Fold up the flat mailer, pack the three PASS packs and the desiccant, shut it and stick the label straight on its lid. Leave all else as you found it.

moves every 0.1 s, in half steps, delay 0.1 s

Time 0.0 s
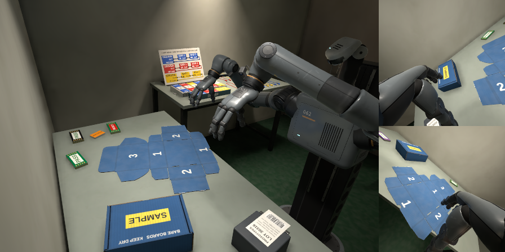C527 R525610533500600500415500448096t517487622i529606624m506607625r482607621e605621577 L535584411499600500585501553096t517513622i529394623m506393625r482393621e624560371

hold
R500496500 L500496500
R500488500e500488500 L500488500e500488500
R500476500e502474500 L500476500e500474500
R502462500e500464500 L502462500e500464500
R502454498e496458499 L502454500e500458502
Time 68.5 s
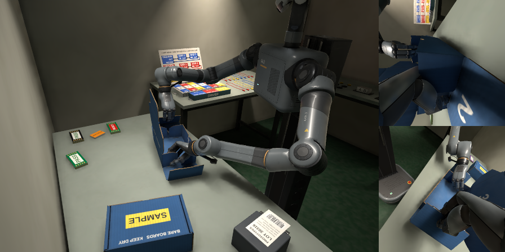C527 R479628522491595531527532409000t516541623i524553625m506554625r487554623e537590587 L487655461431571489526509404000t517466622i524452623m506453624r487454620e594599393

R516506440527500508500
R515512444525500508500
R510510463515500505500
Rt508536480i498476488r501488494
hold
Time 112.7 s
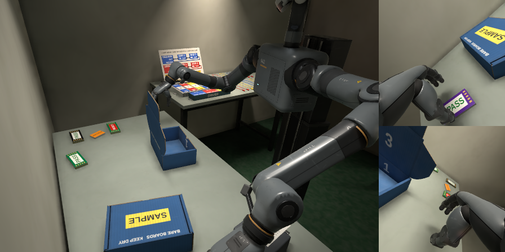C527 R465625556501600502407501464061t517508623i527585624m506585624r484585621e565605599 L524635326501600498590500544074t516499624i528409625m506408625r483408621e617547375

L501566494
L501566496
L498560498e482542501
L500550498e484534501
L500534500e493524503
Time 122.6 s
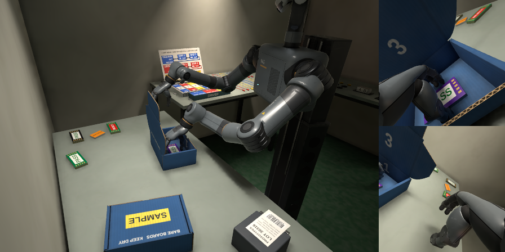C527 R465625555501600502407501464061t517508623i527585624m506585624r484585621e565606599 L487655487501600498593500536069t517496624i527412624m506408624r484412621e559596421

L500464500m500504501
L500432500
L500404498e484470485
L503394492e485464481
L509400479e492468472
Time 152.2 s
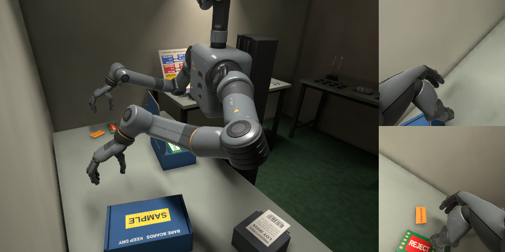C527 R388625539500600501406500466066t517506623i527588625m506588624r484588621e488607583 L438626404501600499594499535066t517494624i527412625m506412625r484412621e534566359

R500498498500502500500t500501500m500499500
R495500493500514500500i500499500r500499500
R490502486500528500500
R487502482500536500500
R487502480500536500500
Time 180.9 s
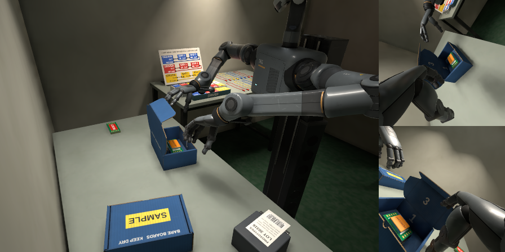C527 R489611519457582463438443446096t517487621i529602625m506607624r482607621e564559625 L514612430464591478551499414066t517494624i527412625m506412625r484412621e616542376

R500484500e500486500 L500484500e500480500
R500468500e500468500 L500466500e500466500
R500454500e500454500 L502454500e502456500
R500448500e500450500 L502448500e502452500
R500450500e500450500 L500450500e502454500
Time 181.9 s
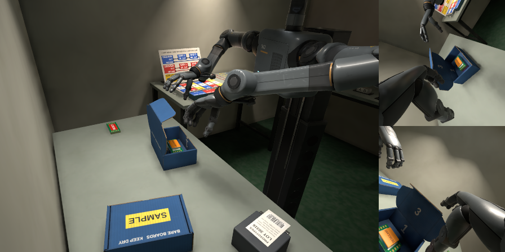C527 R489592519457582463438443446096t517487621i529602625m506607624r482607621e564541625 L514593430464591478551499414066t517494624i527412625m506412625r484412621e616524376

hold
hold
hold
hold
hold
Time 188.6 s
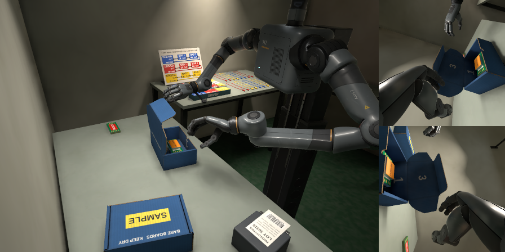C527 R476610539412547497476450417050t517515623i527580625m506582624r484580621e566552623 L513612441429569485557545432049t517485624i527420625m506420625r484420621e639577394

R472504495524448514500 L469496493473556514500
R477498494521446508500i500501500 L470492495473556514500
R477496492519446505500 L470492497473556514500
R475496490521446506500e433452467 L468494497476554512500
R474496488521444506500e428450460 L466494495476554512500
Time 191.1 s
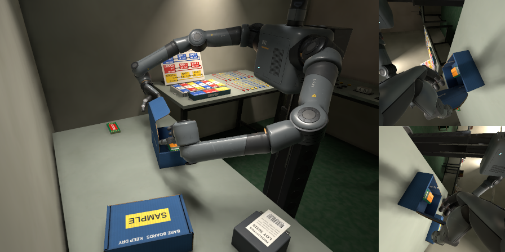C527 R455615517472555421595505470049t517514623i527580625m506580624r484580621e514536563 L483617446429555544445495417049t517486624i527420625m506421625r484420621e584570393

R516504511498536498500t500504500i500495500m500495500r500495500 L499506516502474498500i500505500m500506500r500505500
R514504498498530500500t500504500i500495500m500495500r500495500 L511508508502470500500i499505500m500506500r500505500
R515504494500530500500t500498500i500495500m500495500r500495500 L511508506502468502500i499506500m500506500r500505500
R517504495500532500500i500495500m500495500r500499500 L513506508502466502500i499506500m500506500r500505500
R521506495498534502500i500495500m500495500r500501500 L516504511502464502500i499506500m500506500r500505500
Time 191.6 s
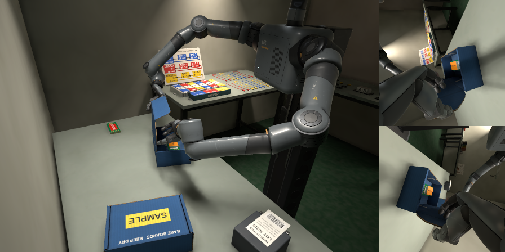C527 R458616520448555435579502439037t516518623i526571625m506571624r485572621e518522577 L481619449422556527465497406041t516487624i526429625m506431625r485429621e589573392

R523506496498534502500i500495500m500495500 L518506513502464502500i499506500m500506500r500505500
R525506494500534502500i500495500m500495500 L518506515500466502500i499506500m500506500r500505500
R523506494500536502500i500495500m500495500 L516508515500466502500i499506500m500506500r500505500
R523506494498536500500i500495500m500495500 L513506518500466502500i499506500m500506500r500505500
R520506489498528500500i500495500m500495500 L508504528500472502500i499506500m500506500r500505500
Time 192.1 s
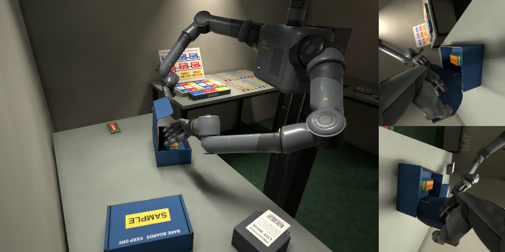C527 R463617519429553454555502416033t516514623i525564625m506564624r485573621e523518588 L485620452416554500498498400031t516487624i525438625m506440625r486437621e597571388

R517504483500522502500i499495500m500495500 L503500529502478502500i499507500m500506500r500505500e422400483
R513504480500522502500i499495500m500495500 L501500520502478502500i499507500m500505500r500505500e419404499
R516504474498526502500i499494500m500495500e517540531 L503506519500474502500t501490500i500504499m500502499r501507500e425428514
R522502467498530502500i499494500m500495500e521556534 L504508525500468502500t500493500i500503499m500502499r500501500e435464526
R524502465498530502500t501504500i500498499m500500499e525566534 L505510529498466500500t500490500r500504500
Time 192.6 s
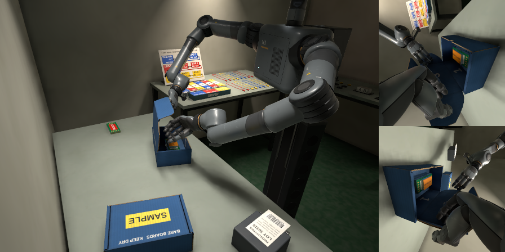C527 R467619516419552473532501405025t516514623i524556625m506556625r485573621e528525597 L486620459417552481522499403021t517485624i524447626m506448625r487445621e579549386

R521502469498528502500t501510499i500498498m500500499r500499500e519564521 L505508531498468500500t500491500
R513504480500522502500t501514499i500496498m500499499r500498500e507544505 L504508525498478502500t500490500
Rt501516498i500495498m500498499 L504504513t500491500
R507506495496506510500t502512498r500498500 L507508505499494506500t500492500
R515514494493510519500t502511498i500495499m500496499r500498500 L513516508497490516500t500492500
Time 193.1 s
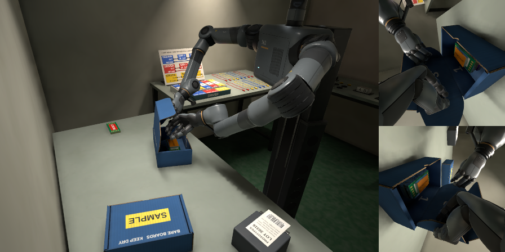C527 R471620511415552491511501401011t516524623i524549623m506553623r485572621e531537602 L487622464423551462544498410002t517470624i523453624m506449624r487449621e569550392

R523522498492512525500m500496500 L518524511494490523500t500493500
R522526504491508529500t501507499i500496500m500496500r500498500 L520526511493494527500t500492499
R520530503491504529500t501507499i500496499m500496500 L519528507491496529500t500495499i500497500
R518532503491502529500t501508499i500495499r500498499 L517530505491498529500t501495498i500499500e500544526
R518534503491500529500t502509498i500495498m500496499 L516530503493500529500i500499500
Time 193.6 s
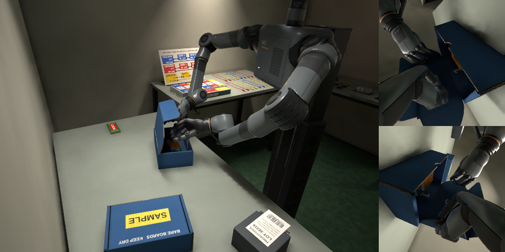C527 R475624511405532494505495400000t516530622i523545623m506548623r485569621e532547600 L491627466417532454550504413000t516463624i524452624m506449624r487449621e570563398

R515538505493500529500t503510498i500495498m500496499 L513532504493502529500
R510528504494500521500 L510524504494502521500t501494499i500499500m500501500
R504516501496500510500t504511497 L504512503
hold
Lt501496499
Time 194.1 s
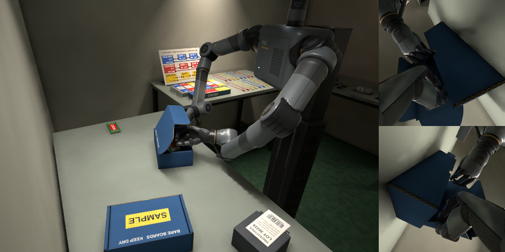C527 R479630512401512493506491401000t515530623i523544623m506547624r486567620e533558596 L494633467412512453548509413000t516462624i524452624m506450624r487449621e570571403

Lt501497499i500498500m500499500
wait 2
L496500499i500498500m500501500
Rt505511498 Li500498500m500501500
Li500498500
Li500498500
hold
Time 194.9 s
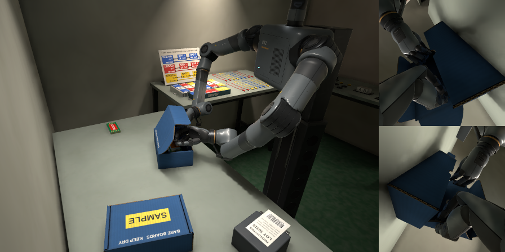C527 R479630512401512493506491401000t516530623i523545623m506547624r486567620e533558596 L494633467412512453548509413000t516463624i524452624m506450624r487449621e570571403

hold
hold
hold
hold
Lt500497499i500497500
Li500497500
hold
Rt505511497 Lt501496499i500498500
Li500498500
Li500498500
Li500498500
Li500498500
Li500498500
Li500498500
Li500498500
hold
hold
hold
hold
hold
hold
hold
hold
hold
hold
hold
Rt506511497
Li500497500
Li500497500
Li500497500
Li500498500
Li500498500
hold
hold
hold
hold
hold
Rt503511497 Lt500497499
hold
hold
Li500498500
Li500498500
Li500498500
Li500498500
Li500498500
Lt501496499i500498500
Li500498500
Li500498500
Li500498500
Li500498500
Li500498500
Li500498500
hold
hold
hold
hold
hold
hold
hold
hold
hold
hold
hold
Rt503511497i500497499
hold
hold
hold
hold
hold
hold
hold
hold
hold
hold
Li500497500
Li500497500
Li500498500
Li500498500
hold
hold
hold
hold
hold
hold
hold
hold
hold
hold
hold
hold
hold
Rt502511497
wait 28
Rt503512497
hold
L500502500
L516498499498506500500t500501499i501491502m500496500r500496500
L541492497496514499500t500513500i502482502m500485501r499488501
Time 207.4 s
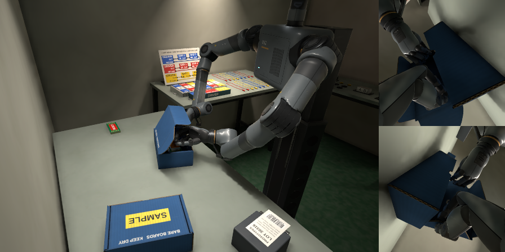C527 R479630511401512493506491401000t516530623i523545623m506547624r486567620e533558596 L494633467412512454547509412000t516462624i524451624m506450624r487449621e570571403

L556488491494520497500t500523500i502474502m500475501r498477501e512464461
L559486483495524495500t501522500i502476500m500475500r498476500e513452458
R492494501501500492500 L550484455496522489500i502483498e523434445
R488484500503500482500 L535484423497520481500i501492498e533410436
R482480497504500476500 L520478404500518478500e541392436
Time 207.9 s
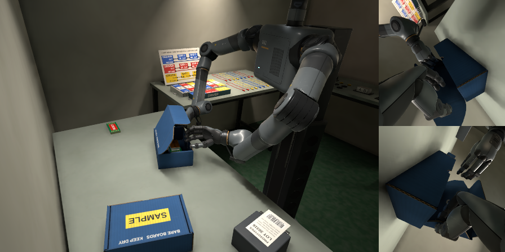C527 R478629512402516493505492401000t516530623i523545623m506547624r486567620e533557597 L508629461406517471530503405049t517486623i526421625m506421625r485421622e575560393

R480478497504500474500 L510466400500514474500t500500501i500500499e548384445
R480478497504500474500 L499452409503510472500t500499500i500501500e552384458
R478478496505500472500 L485436420505510472500t500499500
R478480496507498473500 L477440444502516476500
R478482496506498475500 L471458467501524484500
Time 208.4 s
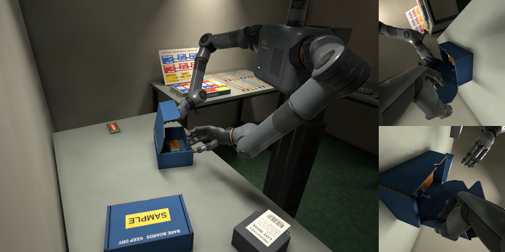C527 R474624511408540495504496400000t517531623i523545623m506547624r486567620e532546600 L510618438409539484517499401050t517486624i527420625m506420625r484420621e588530380

R482488497503500482500 L467472480498530488500
L466480486497534491500e468450519
R496498499 L466484495497534493500e457458525
L470486499497534493500e448462532
L469486501495534493500e443468537
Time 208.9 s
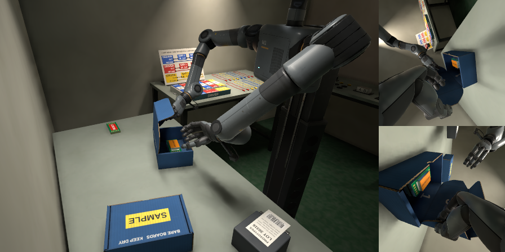C527 R472622510413549495504498400000t517531623i523545623m506548624r486567620e531541601 L502612436412546510487497401050t517486624i527420625m506420625r484420621e584515383

L469488501495534493500
L469488501497534495500
L471488501497536495500
L471488503497536495500
L471488503497534495500
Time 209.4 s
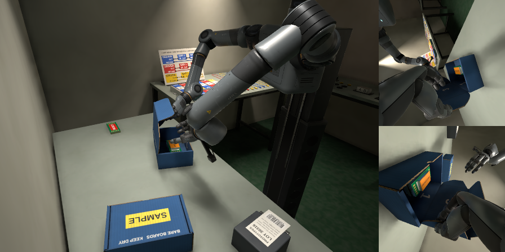C527 R471622510413549495504497400000t517531623i523545623m506548624r486567620e531541601 L495609437423552537454495411050t517486624i527420625m506420625r484420621e569509393

L471488503497532495500
L473490504497530495500
L481492503499522496500
L489496502500512498500
hold
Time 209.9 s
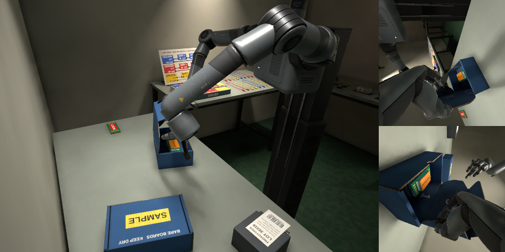C527 R471622510413549495504497400000t517531623i523545623m506548624r486567620e531541601 L489606438437556554433496426050t517486624i527420625m506420625r484420621e558511402

hold
hold
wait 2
Rt502512496i500498499m500495498
L502500500
hold
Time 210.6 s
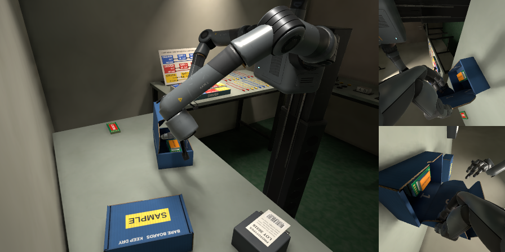C527 R471622510413549495504497400000t517530623i523545623m506547625r486567620e531541601 L489606438438556555432496427050t517486624i527420625m506420625r484420621e558512403

hold
L485514495500500502500
L469530493498502502500
L464538498498502502500
L468534507
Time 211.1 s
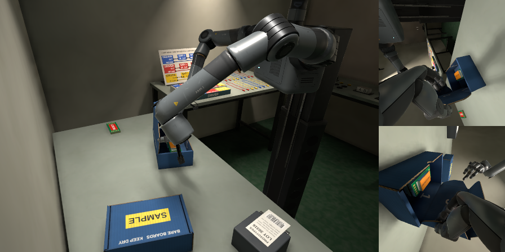C527 R471622510413549495504497400000t517530623i523544623m506547624r486567620e531541601 L485611437438556555432495427050t517486624i527420625m506420625r484420621e555516404

L478522521500500502500
L489512533
L494508537
L494506536
L496502524
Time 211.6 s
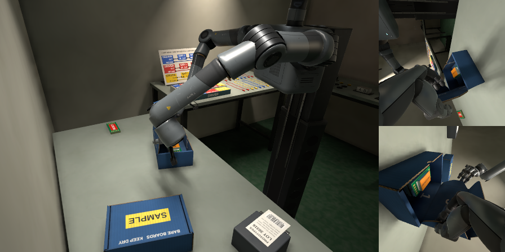C527 R471622510413549495504497400000t517530623i523544623m506547624r486567620e531541601 L480616444437555555431494427050t517486624i527420625m506420625r484420621e551522409

L498500510
hold
hold
L506504503502486500500t500497500i500503500m500503500r500503500
L507506505502474502500t500495500i500505500m500505500r500505500
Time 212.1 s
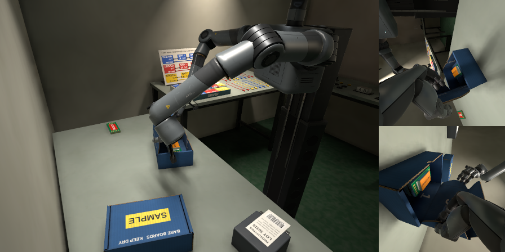C527 R471622510413549495504497400000t517530623i523544623m506547624r486567620e531541601 L479616446436555554432494427050t517486624i527421625m506420625r484420621e550522410

L509506506502470502500i500505500m500505500r500505500
L509506506504470503500t500501500i500505500m500505500r501506500
L509506508504470503500t500502500i500505500m500505500r501506500
L509508510504468501500i500505500m500505500r501506500
Ri500499500m500495497 L513508510504466501500i500505500m500505500r501506500
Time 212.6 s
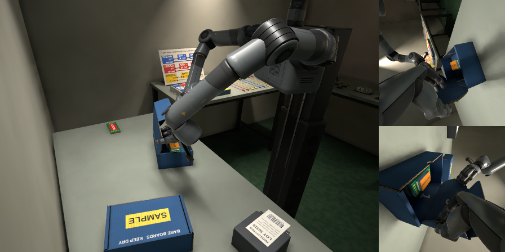C527 R471623510413549495504497400000t517530623i523544623m506547624r486567620e531541601 L481618448422552535456495410041t516485624i526429625m506428625r485429621e555518403

L518508511502466502500i500505500m500505500r501506499
L520508513502466502500i500505500m500505500r501506499
L520508515504466503500t501498500i500505500m500505500r501506500
L522510516504466503500i500505500m500505500r500500501
L520510515504466503500i499505500m500505500r500498500
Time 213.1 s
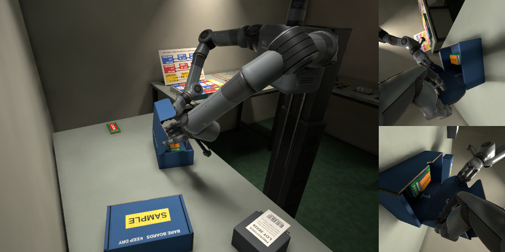C527 R471623510413549495504497400000t517530623i523545623m506547624r486567620e531542601 L485620451414550509488497401034t516487624i525436625m506436625r486438621e564522394

R502498498 L515506521504470503500i499505500m500505500
R503498496 L510504526504474503500i499506500m500505500
R503498496 L507502530503476505500i499506500m500505500e543586485
R503498496 L505504529501476504500i499506500m500505500e522568500
R501498496 L503506529501474504500i500505500m500506500e496542512
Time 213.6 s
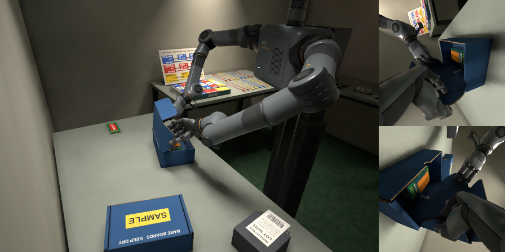C527 R472623509413549495504497400000t518531623i523546623m506546624r486567620e531542601 L487621456414549487514499401027t516488624i524445625m506444625r486435621e578543385

R501498496 L503508531501470504500t501491500i500502499m500501500e476528520
R501498496 L502508535499466504500t501486499i500504498m500500499r500501500
R503498496t501511497i500495498 L502508525500476502500t502482498i500505497m500501498r500502500
L502504511500488502500
R510506500498500510500 L505510505498492510500t501487498i499506499m500505499
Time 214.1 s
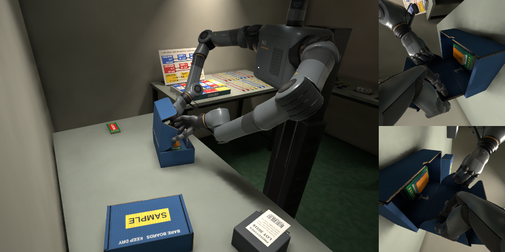C527 R472622509413549495504497400000t518531623i523547624m506546624r486567620e531542600 L488622462418548468536500407009t517475623i524452623m506447623r486437621e573551390

R520518501496500524500 L513520510496488522500r500502499
R524526504493500531500 L518528511495488532500t501492499i500505499m500505500
R526528504493500533500 L521534509494494536500t501491498i500505498m500504500r500501500e504558527
R524530504493500533500 L519538505492498535500t501490498m500505499e501554531
R520532501493500533500 L518542503492500535500t502489497e501554533
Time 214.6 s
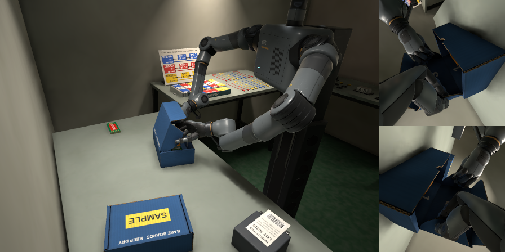C527 R476627510404527494505493400000t518531623i523547624m506546624r486567620e532551599 L492628464412527460542505410000t516471623i523456623m506452624r486439620e574562394

R514524500496500524500t500510497m500497498 L512532500496500526500t503489497r500501500
R508514499 L505518497t504489497m500505498
L502508498500500502500
hold
hold
R502500498502500490500 L498500498503500492500
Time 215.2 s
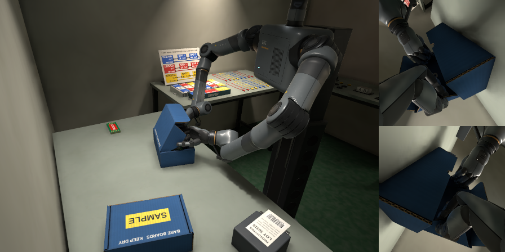C527 R478630510401513493506491401000t515531623i523546624m506546623r486567620e533559596 L494631465409512460541509409000t515470622i523455623m506452625r486439621e574569399

R496490497505500481500e494470509 L492488497505500483500t506489497m500506497r500501500
R490482496506500477500t504511497e492458511 L488478498506500477500
R488478496506500477500 L486472498506500477500
R492484497505500483500 L489480504505500485500
L492490513
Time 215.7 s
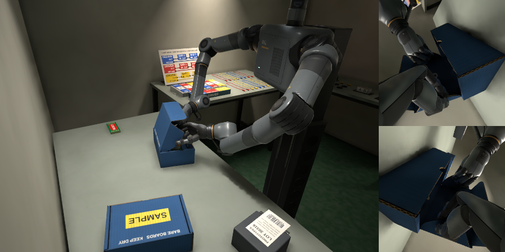C527 R476627509404528494505494400000t516531623i523546624m506545623r486567620e532551598 L492628464412528461542506410000t516470623i523456623m506452625r486440621e574563395

Rt503513497 L495496517
L495498517
R504508501499500508500 L500508512499500508500
R510518502495500517500 L507520507495500517500
R514522502494500521500 L512526504494500521500
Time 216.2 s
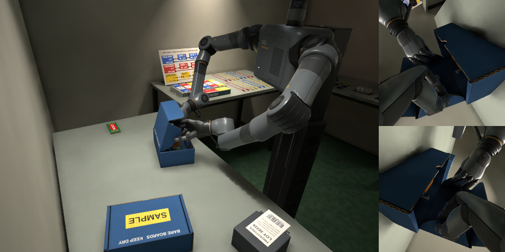C527 R476626509405529494505495400000t516531623i523547624m506546623r486567620e532551599 L491627468412528461542506410000t518470623i523455623m506454624r486440621e572564397

R512522502494500521500 L510526504494500521500
R508516501495500515500 L506520501497500516500
R504510501497500508500 L502514500499500508500
R502504498499500504500i499493497m500497499
Lt502489498r500501500
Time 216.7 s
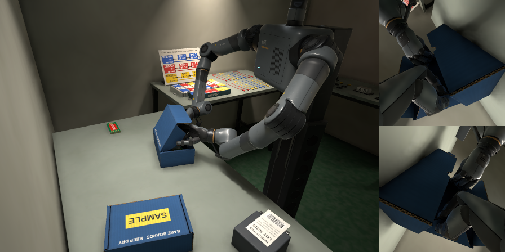C527 R478630510401514493506491401000t516531623i523547624m506546623r486567620e533558596 L493632469409512460541509409000t518470623i523455623m506455624r486440621e573571401

hold
hold
Rt503511497i500494498m500498499 L498502498
R502500500t501505499i500497499m500499500
Rt500499500i500501500m500501500
R506500501r500501500
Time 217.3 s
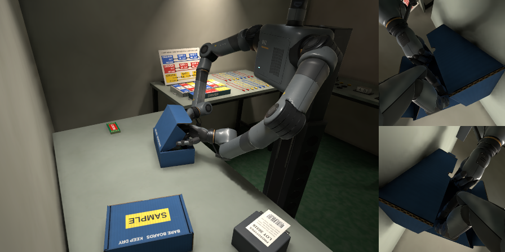C527 R479630510401513493506491401000t516530623i523547624m506546624r486567620e533559596 L493632469409512460541509409000t517470623i523455623m506455624r486441620e573572402

R524498512502496500500t500499500i500503501m500502500r500502500
R545496524504492503500t500500499i500505501m500503500r500503500
R554496531505492505500t500498499i501507501m500504500r500505500
R551494537506492503500t501492500i502517501m500516501r499510501e512476526
R531490560509488495500t501486500i502523501m500521501r499515501
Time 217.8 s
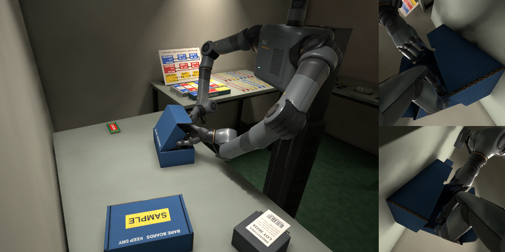C527 R488630515401512488511494401006t516527623i524548624m506550624r485572620e535557600 L493632469409512460541509409000t517470623i523455623m506455624r486441620e573572401

R505486582510484487500t501484501i502524500m500522501r499516501
R486482587506488479500t500483500i502522500m500520500r498518500
R477476579503496472500t500487500i502517500m500516500r499514500
R475472551497508469500t500494500r499507499
R478472525491518468500t500499500r500500499
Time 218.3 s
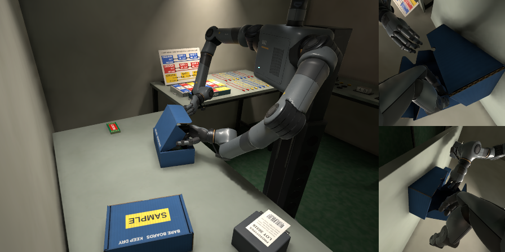C527 R488625535406529481519497402062t517504624i527582625m506582625r483597621e541538611 L493632469409512460541509409000t517470623i523455623m506455624r486441620e573572401

R482472509489522470500t500503500r500497500
R483472503486522473500t500504500r500496500
R484474499486522473500t500504500r500496500
R484474499486524473500r500496500
R486474500488524474500r500496500
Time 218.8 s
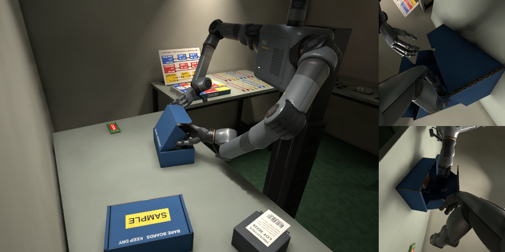C527 R484618537415552494496483402061t517507624i527585625m506585625r483593621e546529615 L493632469409512460541509409000t517470623i523455623m506455624r486441620e573572401

R486472500488524474500r500496500
R484474499488522474500r500495500e508476503
R484474499488522474500r500496500
R484474497488524476500
R487476494488524476500
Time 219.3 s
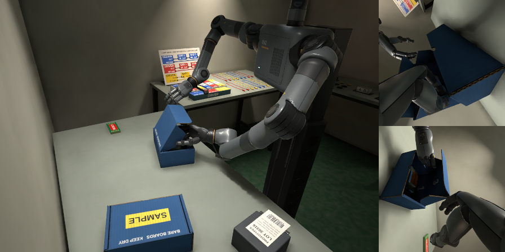C527 R481612537431572505469476408060t517508624i527585625m506585625r484586621e549523617 L493632469409512460541509409000t517470623i523455623m506455624r486441620e573572401

R487476490488524474500r500499500
R488478484490526474500
R489480478490526474500
R492480472492526474500
R495482467494528475500
